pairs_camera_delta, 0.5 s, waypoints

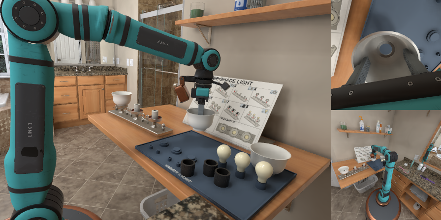R 143 26 811, -5 97 26, -20 24 -95, 73. Base. Camera 1156, 5 -96 -26

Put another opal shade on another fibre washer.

position x=-98 y=-67 z=+75 rotation rx=+0.2 ry=-0.5 rz=-0.2 grip=+4
